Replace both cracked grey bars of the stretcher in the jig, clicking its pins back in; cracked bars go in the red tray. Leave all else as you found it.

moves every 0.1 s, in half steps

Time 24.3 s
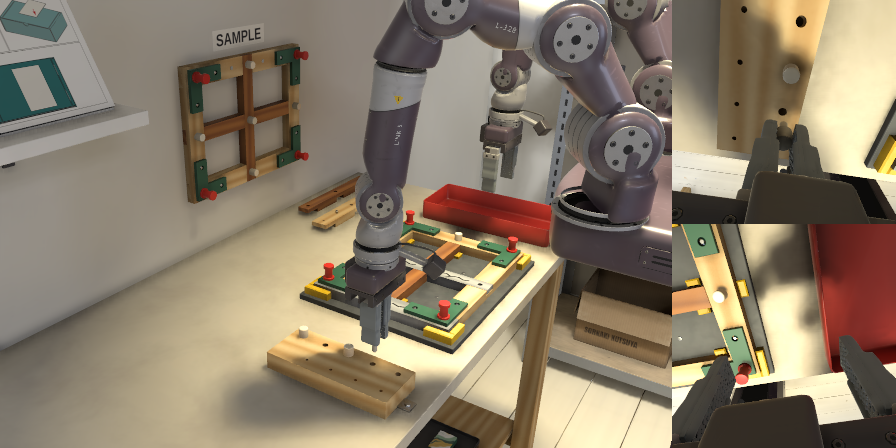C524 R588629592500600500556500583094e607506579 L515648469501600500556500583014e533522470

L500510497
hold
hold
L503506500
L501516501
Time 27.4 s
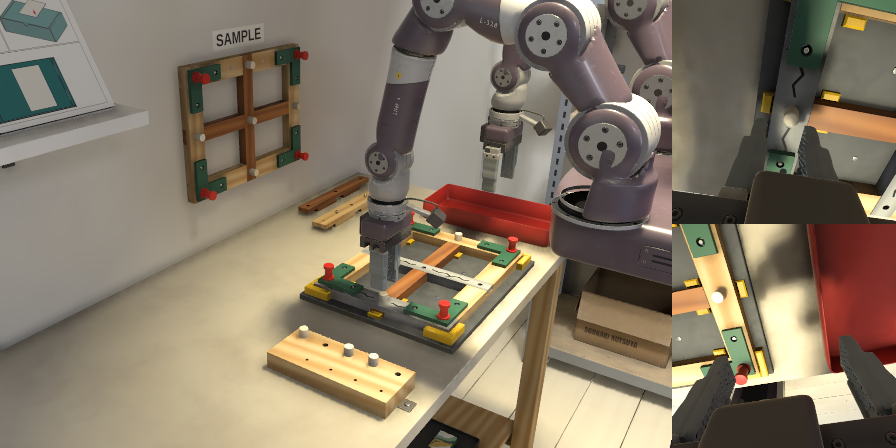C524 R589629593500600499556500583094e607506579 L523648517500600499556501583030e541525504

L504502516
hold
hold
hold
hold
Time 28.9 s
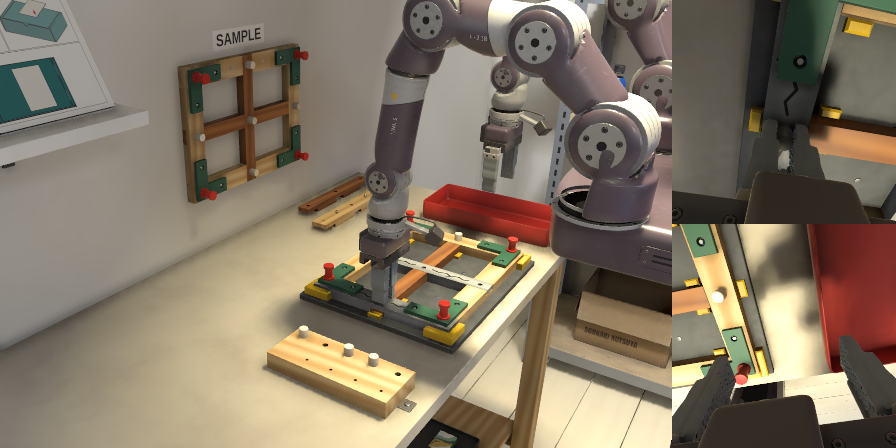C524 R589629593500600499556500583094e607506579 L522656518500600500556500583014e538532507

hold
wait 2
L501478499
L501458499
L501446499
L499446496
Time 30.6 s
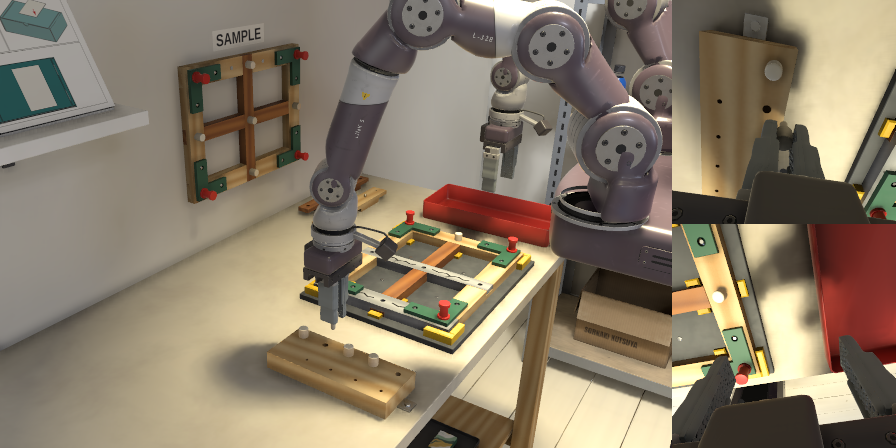C524 R588629592500600499556500583094e607506579 L499648484500600501556499583014e529527480

L481508469
hold
hold
L501498501
hold
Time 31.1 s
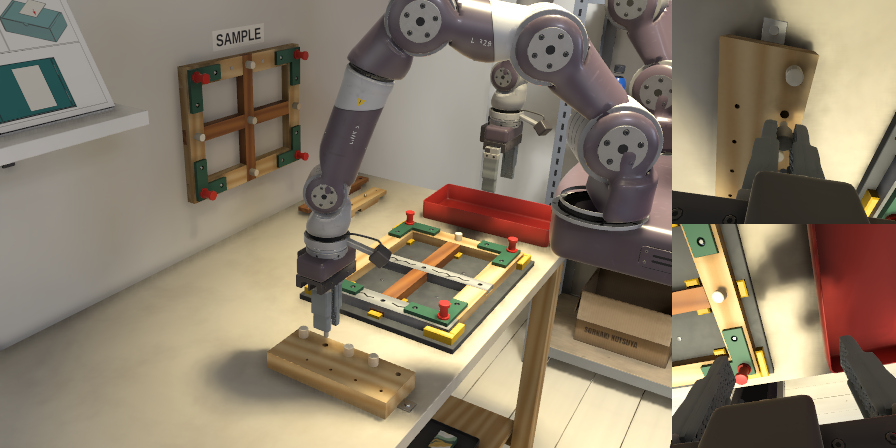C524 R589629592500600499556500583094e607506579 L497648482500600500556500583014e528529478

L500506500
L500514503
L500522503
L501528501
L503530500500500500500
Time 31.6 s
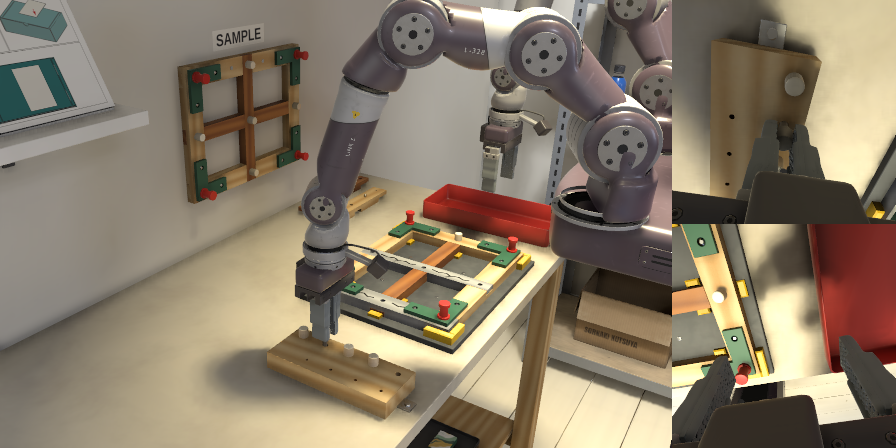C524 R588629592500600500556500583094e607506579 L497654482500600500556500583014e526533478

L503526500
L503516500
hold
hold
L501498499500500500516
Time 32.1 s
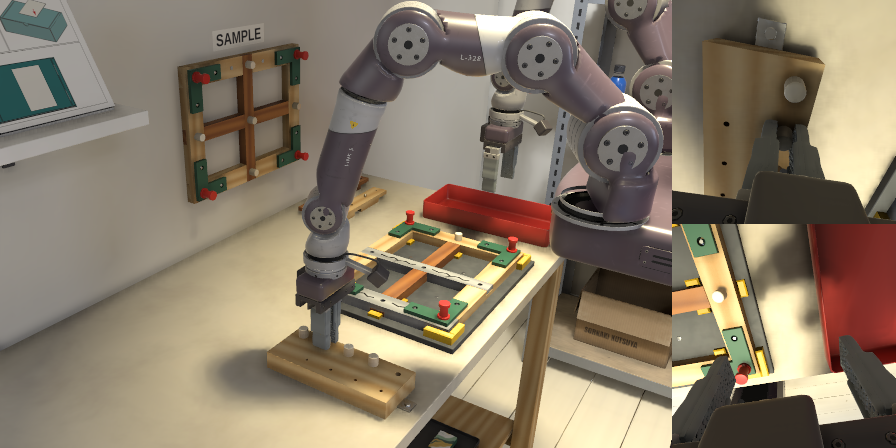C524 R589629592500600500556500583094e607506579 L497657482500600500556500583015e524536478

hold
hold
hold
R497500497499500501460 L503496500
R475506486497500503460 L501478501
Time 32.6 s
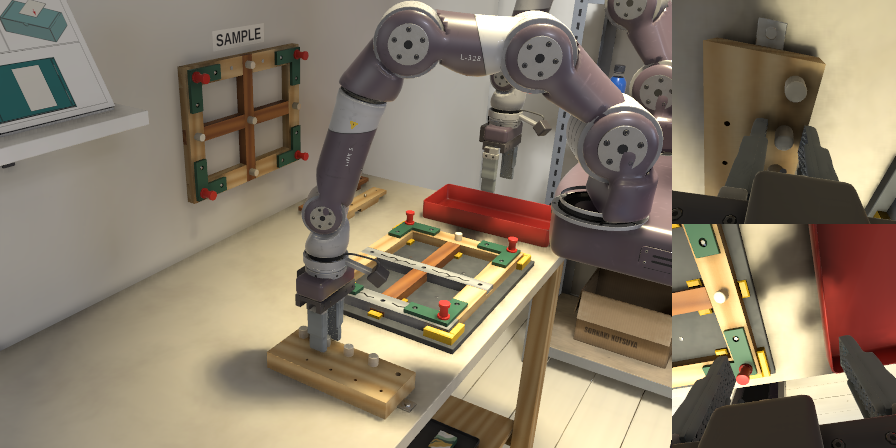C524 R588630592500600499556501583079e606506579 L497657482500600500556500583030e524536478

R445512472491500506460 L501460504
R421518459489500508460 L501448516
R404522454487500510460 L502448531500500500506
R399524451486500511475 L502460559
R399524451484500513500 L503478583
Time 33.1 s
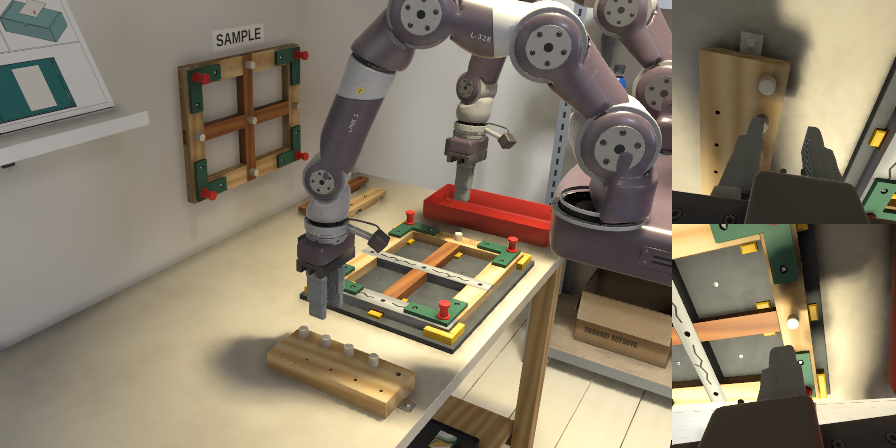C524 R565636581494599489556513582000e595513576 L497645492500600500556500583036e529527483

R400522452484500513500 L503490595
R400522452484498513500 L504494599
R397522449486498514500 L504496602
R399520448486500514500 L504498602
R400520449484500513500 L504498602
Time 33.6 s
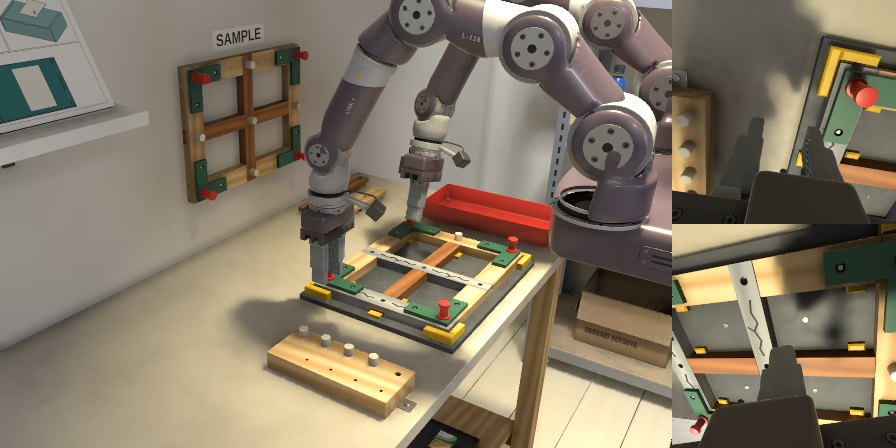C524 R539642568485596476554528579000e583525571 L497644518500600500556500583036e532529498

R400520452486500511500 L504496599
R397522452486500511500 L503496586
R403522452486500511500 L503498567
R426528461489502511500 L502498537
R451534475493502510500
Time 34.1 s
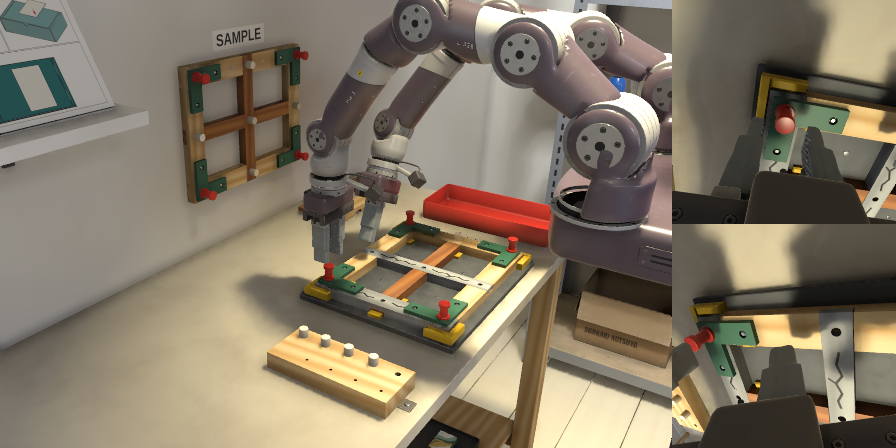C524 R516649557478591466552540575000e573542566 L497644535500600500556500583036e535533509

R476524487
R493508496 L503498497500500500500
R500498500499500501500
hold
hold
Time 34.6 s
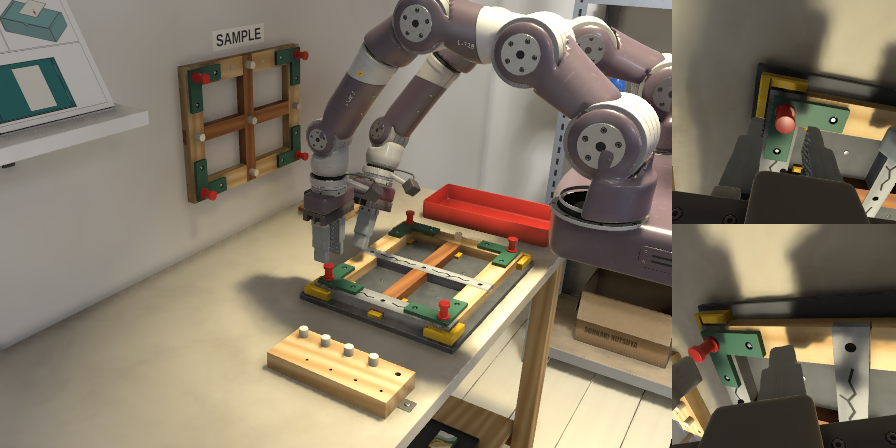C524 R514652556476591465551542575000e572546566 L498644534500600500556500583036e535533509

hold
hold
L503498500
R506496500
hold
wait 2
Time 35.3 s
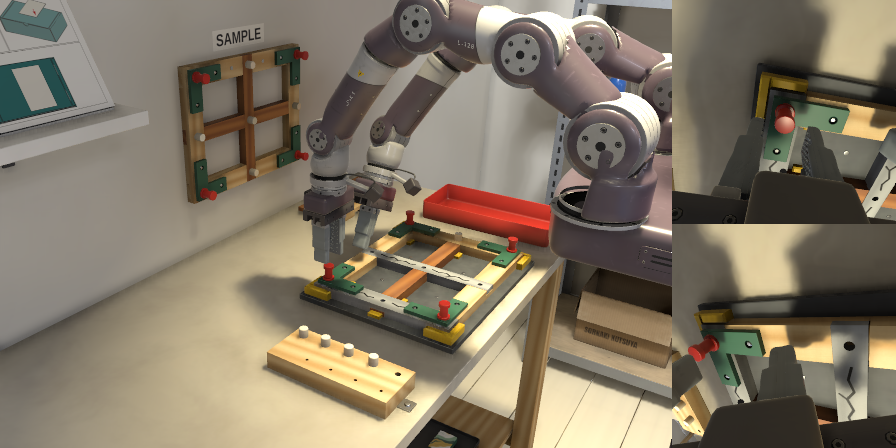C524 R514651556476591465551542575000e572546566 L498644535500600500556500583036e535534509

R501518499 L501520501
R501538499 L501542501
R501544499 L501552501
R501534501501500501500 L501544501
R503518500 L503526500
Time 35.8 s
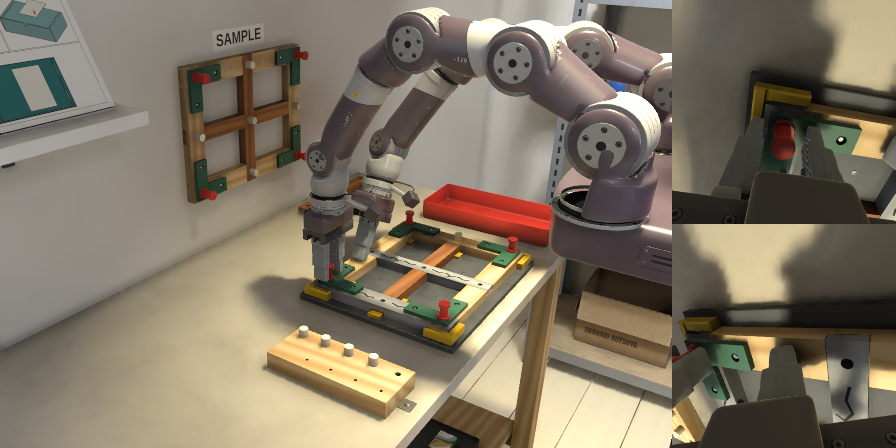C524 R514658556476590465551543575000e571552566 L498654535500600500556500583036e533541511

hold
hold
L499500501500500500464
hold
hold
hold
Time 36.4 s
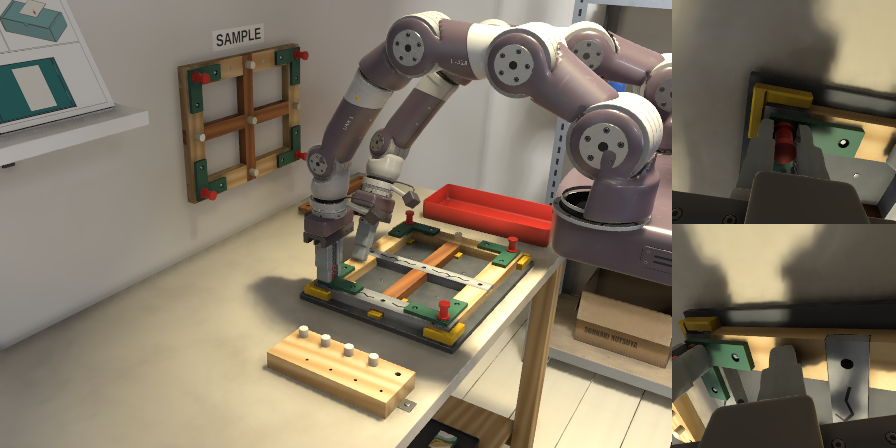C524 R514658556476590465551543575000e571552567 L498655535500600500556500583020e532543511

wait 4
L500498503
hold
L499498504
hold
hold
L500490503
L500480503
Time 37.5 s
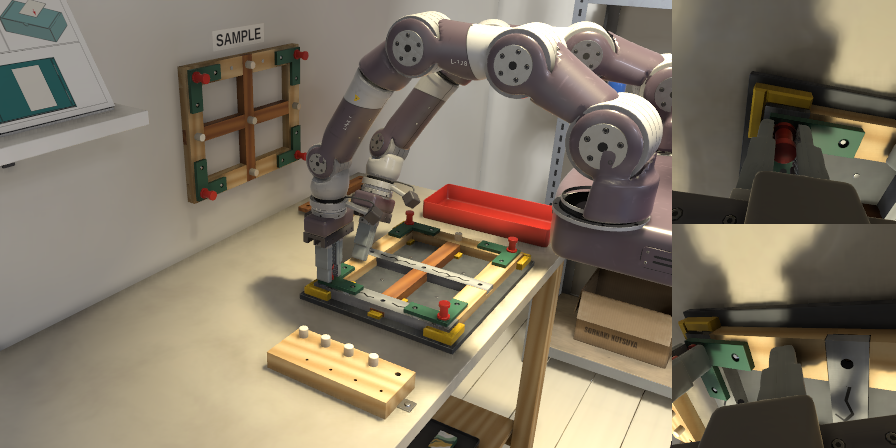C524 R514658556476590465551543575000e571552567 L498655535500600500556500583020e532543511

L499470504
L499466504
L500474503
L500488503
hold
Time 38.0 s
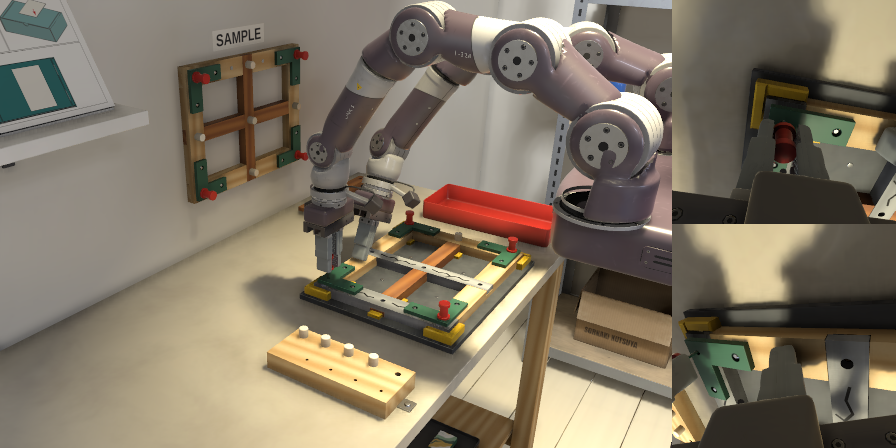C524 R514658556476590465551543575000e571552567 L498650535500600500556500583020e533539510

L500500500
hold
hold
R506500500503500497500 L500480500
R508482500507500496500 L500458497
R514466500514500492500 L499444482
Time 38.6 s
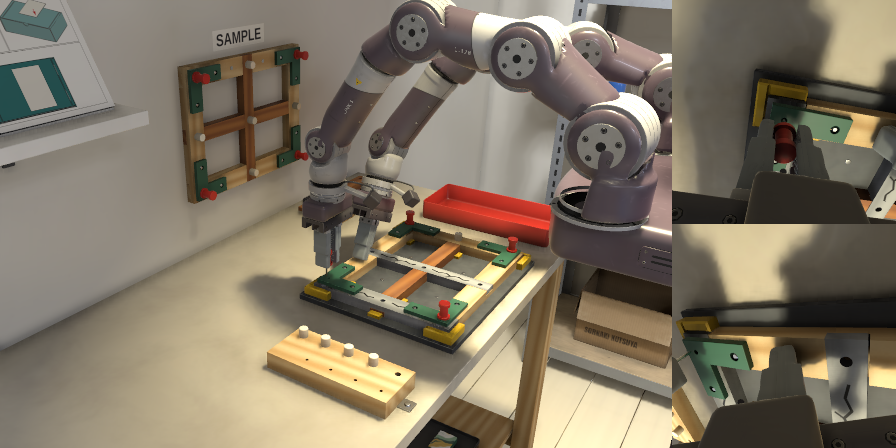C524 R514657556478591466551541576000e571550566 L497646535500600500556500583020e534536509

R521456502521500488500 L501446460
R525460500526500483500 L498466432
R524468502529502481500 L493490409
R523474503529502481500 L489504399
R524474505529500481500 L489508394
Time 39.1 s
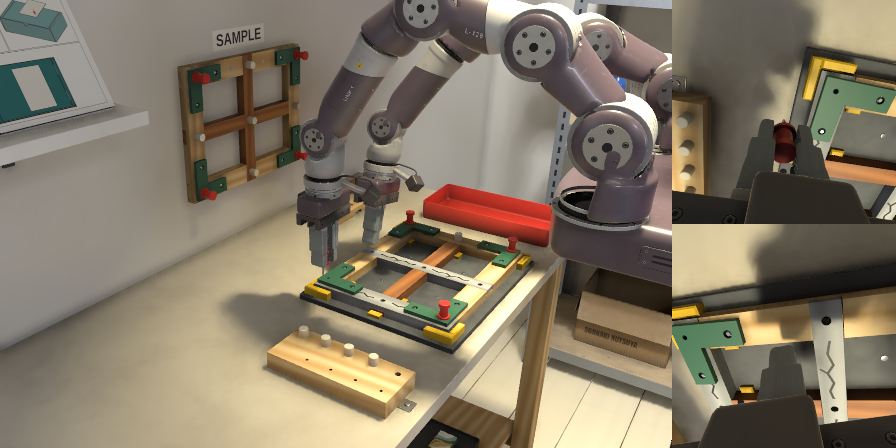C524 R520648556491599487556516582000e572540558 L495639517500600501556499583020e533527498

R521476505523500483500 L490508395
R517480503519500488500 L491508394
R511488503 L491506397
L490506398
R503498503501500499500 L490508395
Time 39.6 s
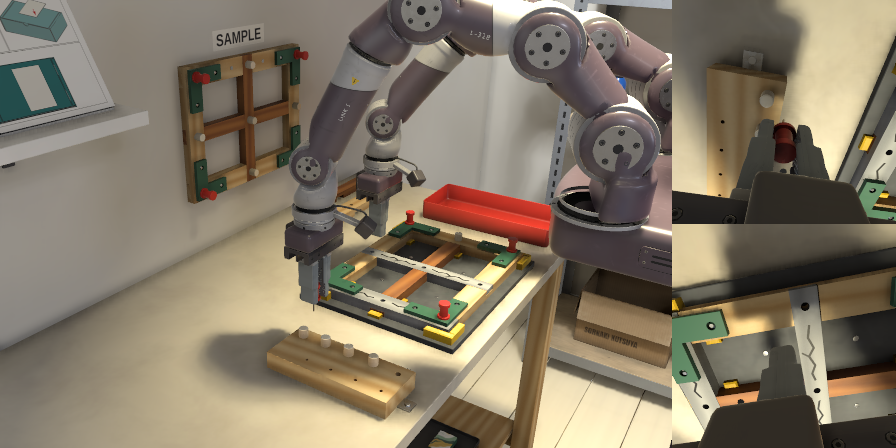C524 R523644557500600500556501583000e572537554 L492642489500600501556499583020e529526482

L490510401
L492520424
L496528450
L499520476
L500506492
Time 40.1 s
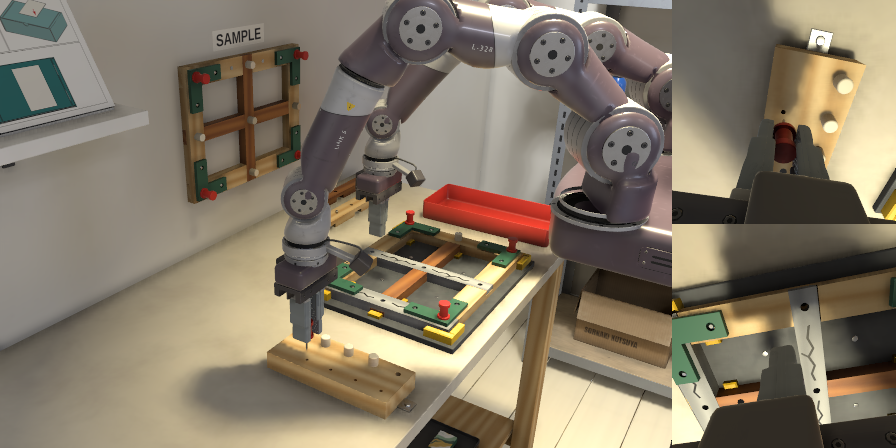C524 R522644557500600500556500583000e572537554 L490647472500600500556500583020e526530471

hold
hold
hold
hold
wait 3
L507504502
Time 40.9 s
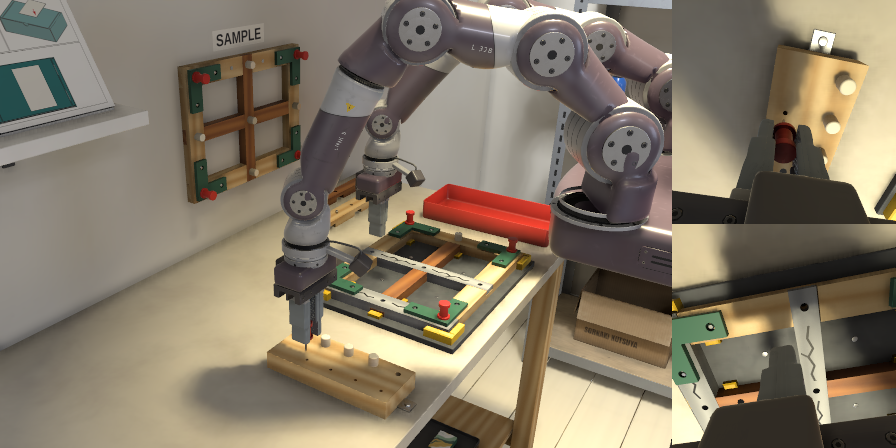C524 R523644557500600500556500583000e572537554 L490647471500600500556500583020e526530471

L507510502
L506518503
L504524501
L504526501
L503526500
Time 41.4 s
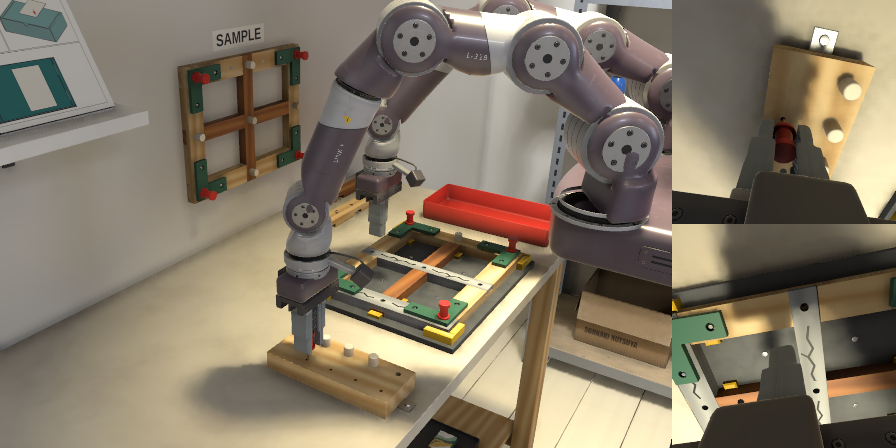C524 R522644557500600500556500583000e572537554 L490652472500600500556500583020e524534471

L503526500
R503498500 L503524500
hold
L503502500
hold
hold
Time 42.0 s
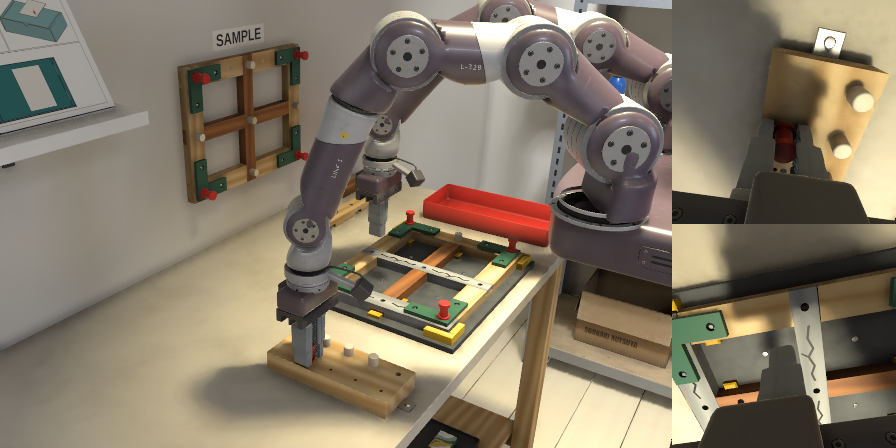C524 R522644557500600500556500583000e572537554 L490657472500600500556500583020e523538471

L503498500500500500517
hold
hold
hold
R514496492497500503500 L501486501
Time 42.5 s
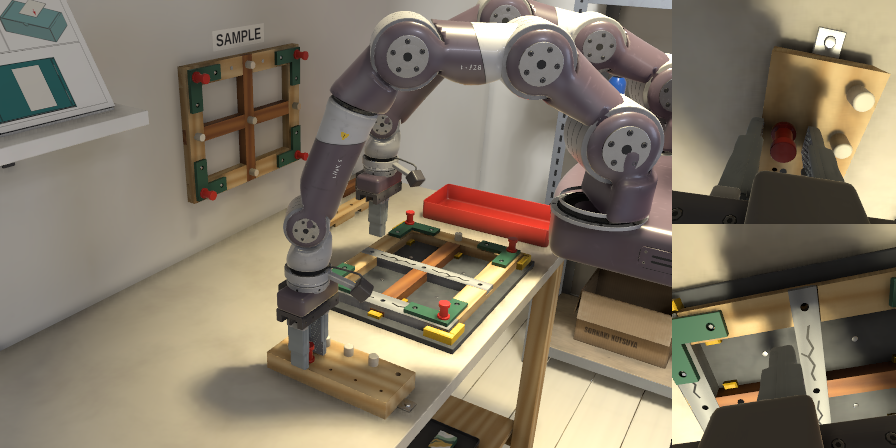C524 R522644557500600500556500583000e572537554 L490657472500600500556500583037e523538471

R531490475491500506500 L501468501
R553484457487500510500 L503452500
R567478443483500511500 L507446502
R574476436481500512500 L517442506
R577476433479500512500 L531440515
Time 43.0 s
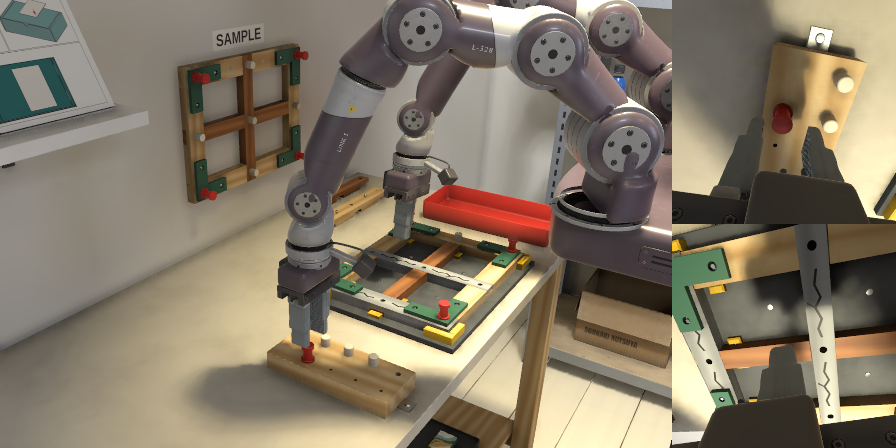C524 R536641545492599489556514582000e579525551 L491646472500600500556500583037e527529471

R579476435479500512500 L551448526
R577476436479498512500 L573458538e531446523
R577476436480498514500e533486491 L587466544e536450529
R577476436480500514500 L591470545
R570476443481500512500e588494484 L590472546e527476519
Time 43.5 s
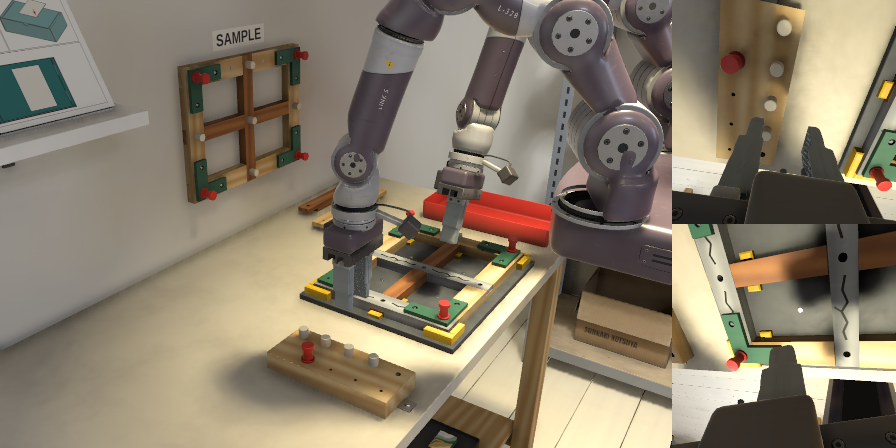C524 R556635529481594473553533578000e591515546 L509635481499600500556501583037e538514478

R559480451484500510500 L591474545
R540488467489498506500 L593472546
R517492483 L591470548
L590474546
R501500499 L589474545
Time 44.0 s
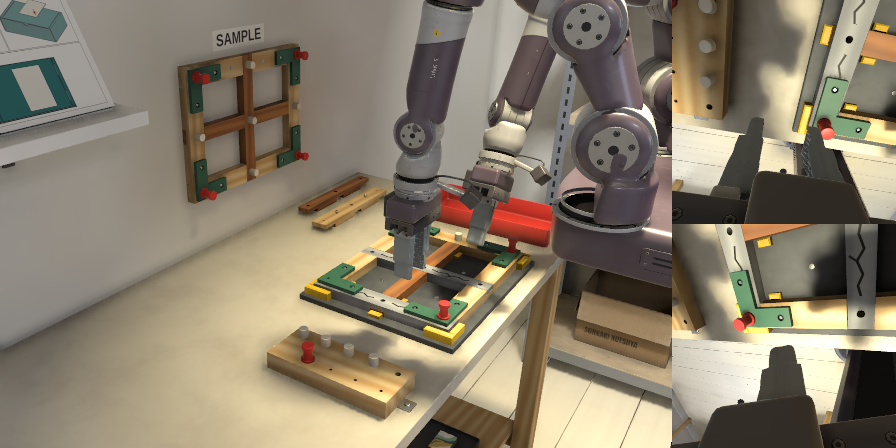C524 R564632522476591466551542575000e604515545 L533629493499600500556501583037e551504486

L583474542
L570478535
L548486523
L522494512
hold
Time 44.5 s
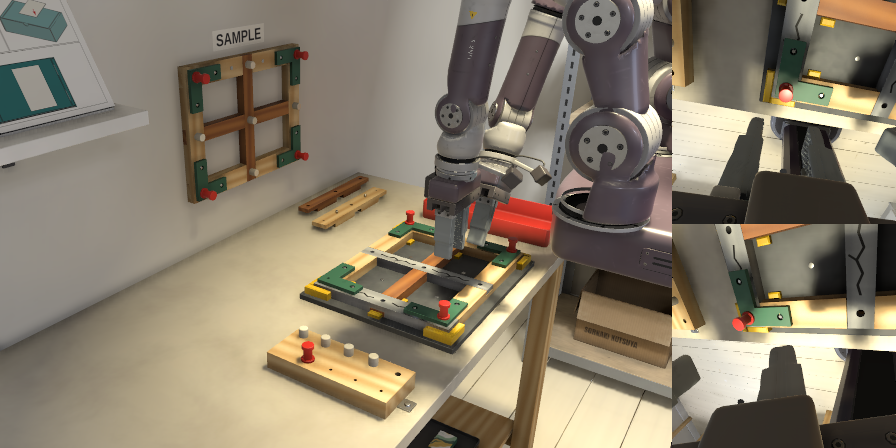C524 R564632522477591465551542575000e604515545 L547624501500600500556500583037e562500491

hold
hold
R503502500 L503504500
R503514500e503516500 L503516500e500516500
R500530500e503534500 L501532499e501534499
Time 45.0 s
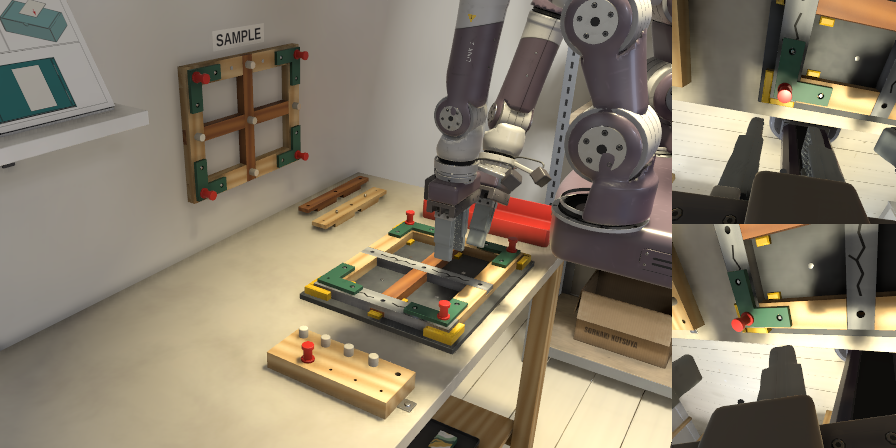C524 R564634522477591465551542575000e604517545 L547626501500600500556500583037e561501491

R500546500e500546500 L501544499e500546500
R500554500e497554500 L503552500e491552506
R503552500e497552500 L501552501e494550506
R503546500e500546500 L501546501e499548501
R503542500e501544501 L501542499e501544499
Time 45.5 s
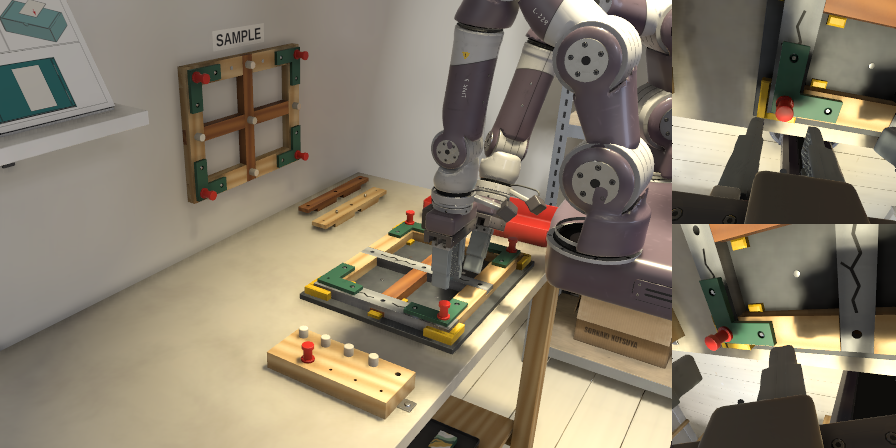C524 R564647522477591465551542575000e603530545 L547639501500600500556500583037e560514492

R503534500e503538500 L501534499e507538496
R503520500e504524501 L503522500e511526492
Re503508500
hold
hold
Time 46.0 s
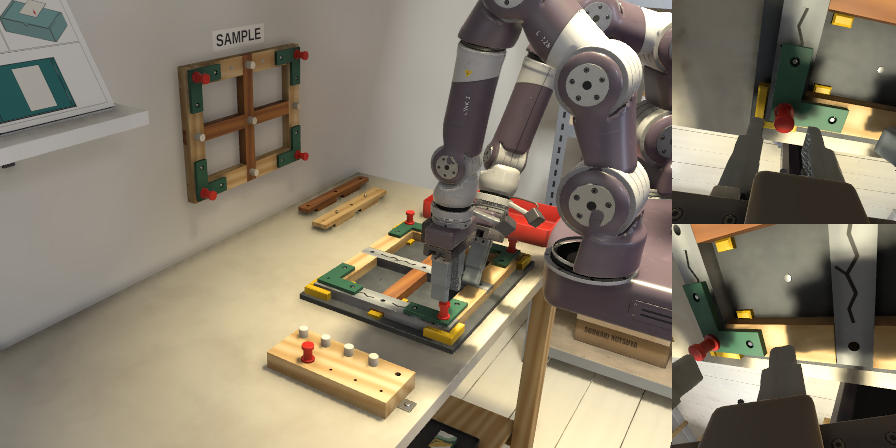C524 R564652522476591465551542575000e604535545 L547644501500600500556500583037e562519491

hold
R500500500
R501510501 L500510500
R501528504499502501500 L500532500
R501538504 L501546501
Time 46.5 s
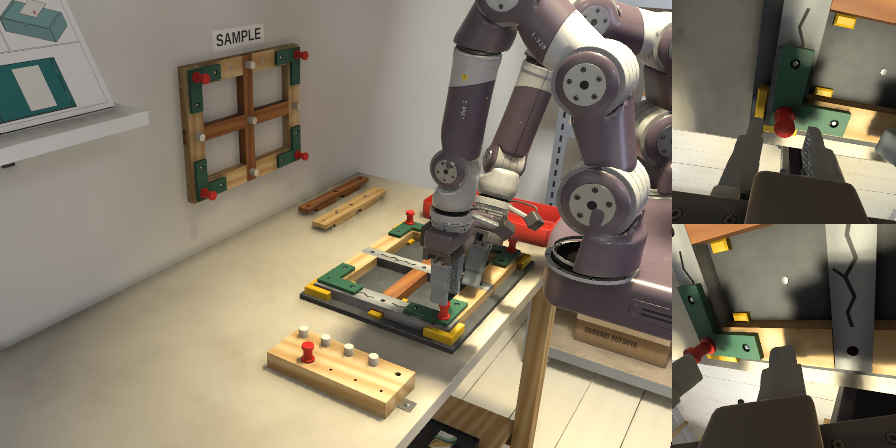C524 R564655523476591465551542575000e603538545 L547647501500600500556500583037e559522493

R501538504 L501550501
R501526501 L503538500
L501520499
hold
hold
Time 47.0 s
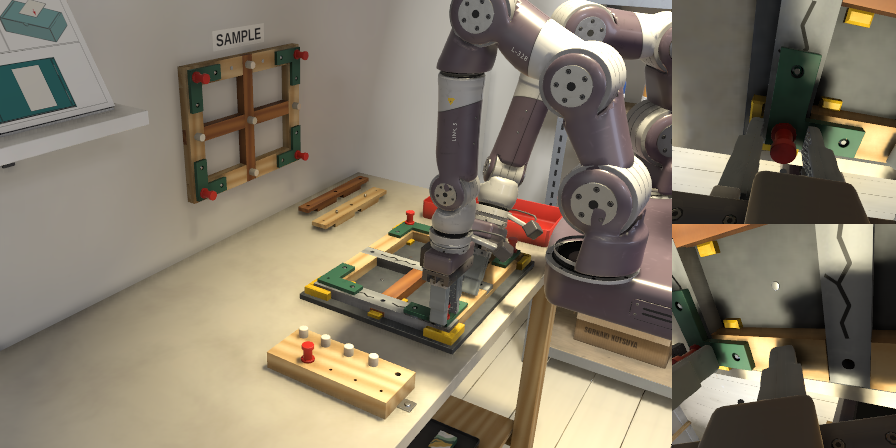C524 R564658523475590464551544574000e603541546 L547655501500600500556500583037e553529497

L499498501500500500464
hold
L499498501
hold
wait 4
L496498501
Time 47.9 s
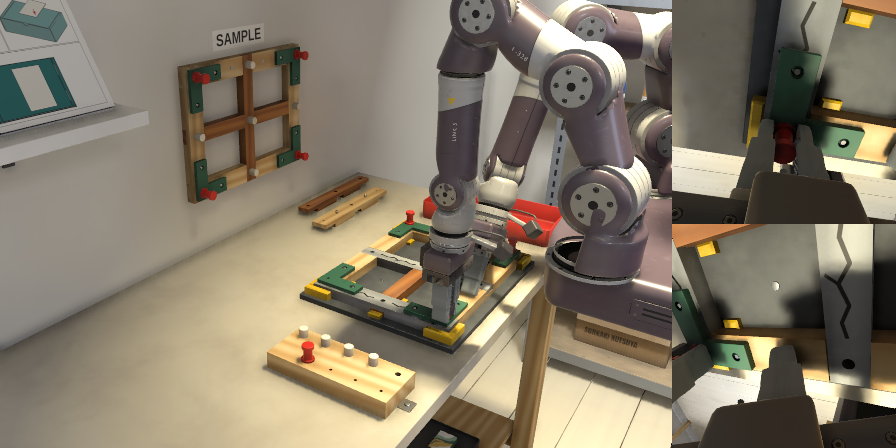C524 R564658523475590464551544574000e603541546 L547655501500600500556500583020e553529497

L494498503
hold
hold
L494488503
L496480504
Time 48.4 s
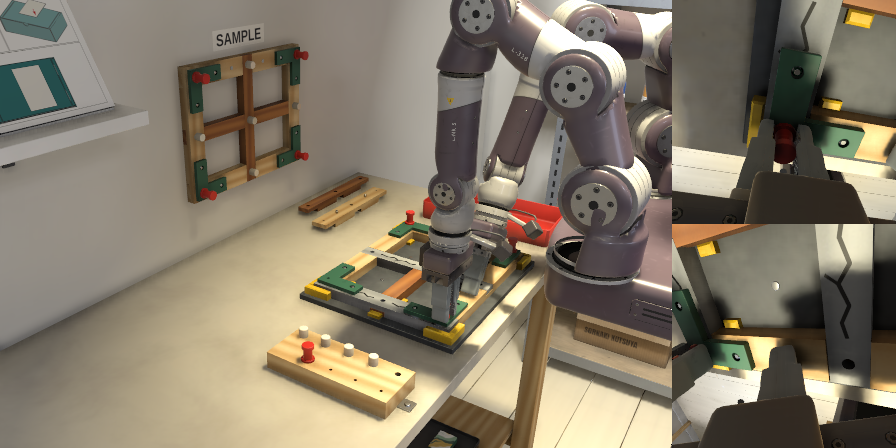C524 R564658523475590464551544574000e603541546 L547655501501600500556500583020e553529497

L497472503
L496472501
L496480501
hold
hold
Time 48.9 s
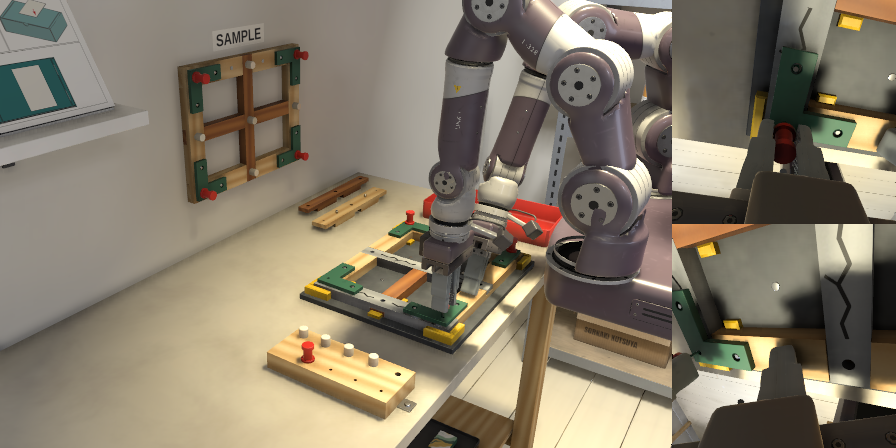C524 R564658523475590464551544574000e603541546 L547650501500600500556500583020e556525495

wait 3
L500500500
hold
L501500501
hold
L500500500
hold
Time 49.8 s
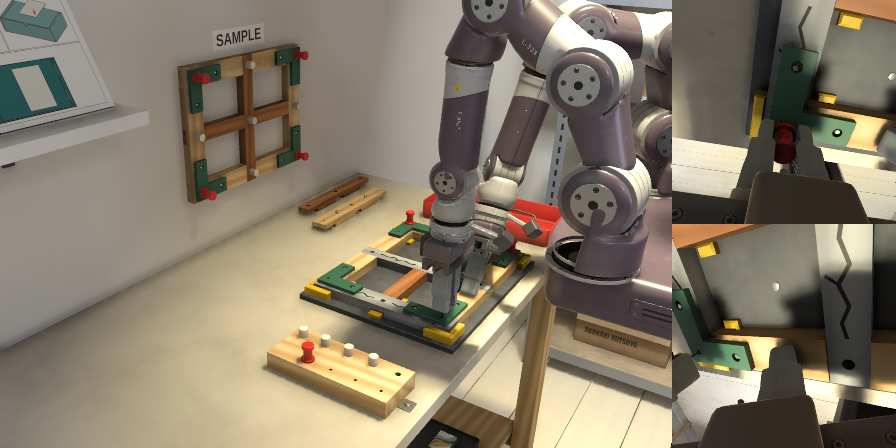C524 R564658523475590464551544574000e603541546 L547650501500600500556500583020e556525495

R504510501 L497488500
R506492503506500497500 L497466500e533472476
R510474510511500492500 L489450491e546468458
R511460517519500488500e496470496 L473446478e532468452
R515464521524500485500 L451460461
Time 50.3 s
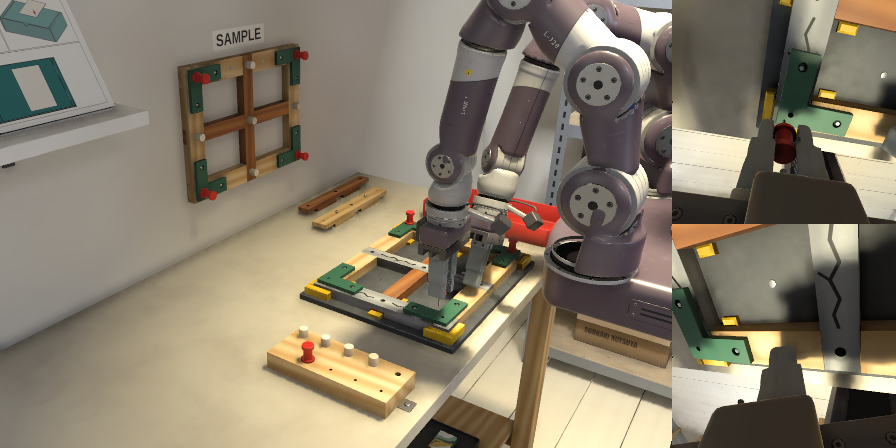C524 R565653525480593470553536577000e603535545 L544642499500600500556500583020e564519487

R514470526526500483500 L431484447
R514476526526500481500 L422504440
R512482521523500483500 L424510442
R514486520520500486500 L431508450
R515486519519500488500 L431506447
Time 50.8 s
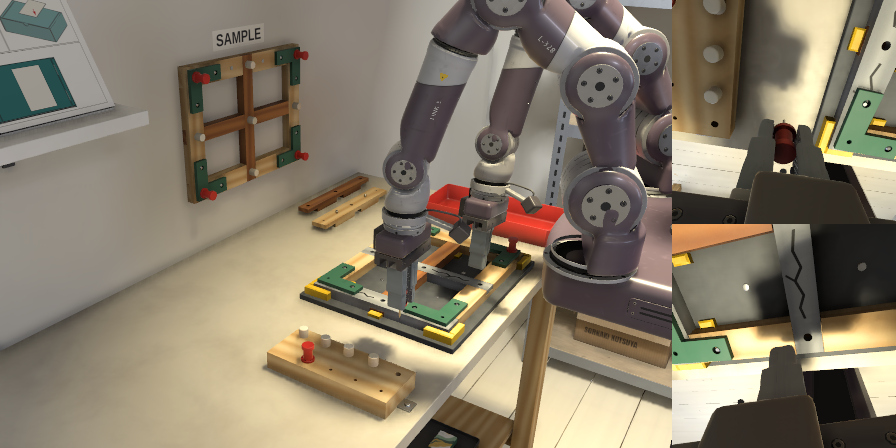C524 R568647530494599490556512582000e596524540 L525641485501600501556499583020e555521478

R515486519520500489500 L422508440
R508488517516500493500 L413510431
R504494510 L409512430
L420518438
L441528454
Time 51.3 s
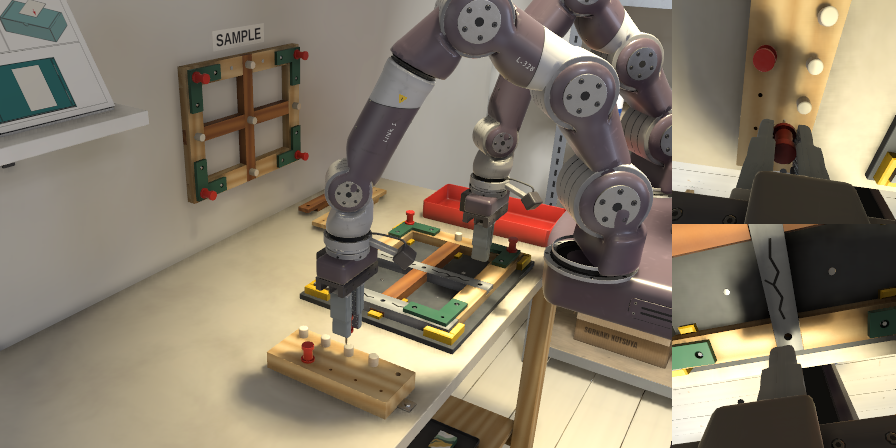C524 R570645533499600500556501583000e597523539 L503643469501600500556499583020e542528469

L466528474
L487516490
hold
hold
hold
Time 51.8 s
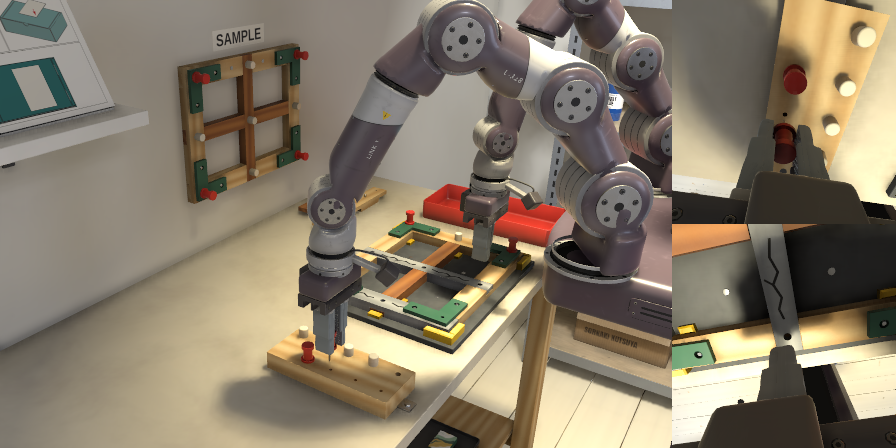C524 R570645533499600500556501583000e597523539 L499647465500600500556500583020e538532467

hold
R501500501
L503498500
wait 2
L506504500
L508510500
L506518500
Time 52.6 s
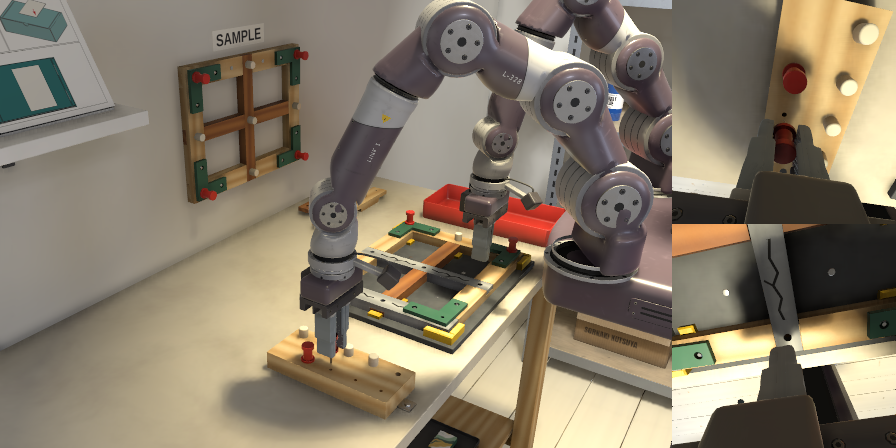C524 R570645533499600500556501583000e597523539 L499649465500600500556500583020e537533467

L503522500
L503526500
L504526501
L504526501
L503522500
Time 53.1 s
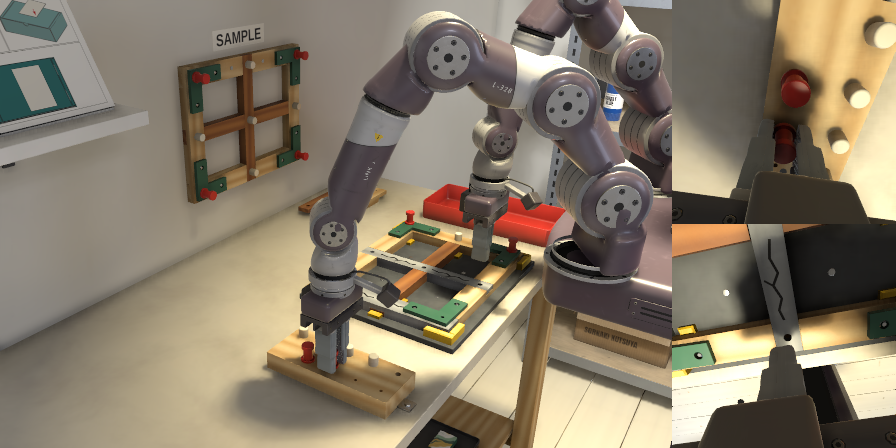C524 R570645533499600500556501583000e597523539 L499656465500600500556500583020e534538467

L503512500
L503504500
hold
hold
L503498500500502500517
hold
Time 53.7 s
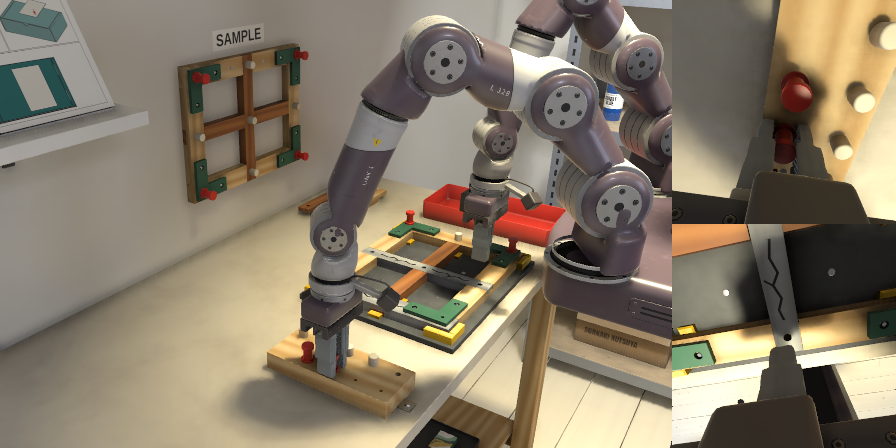C524 R570645533499600500556501583000e597523539 L499657465500600500557500582031e533539467

hold
hold
L501488501
L501468501
L504452501
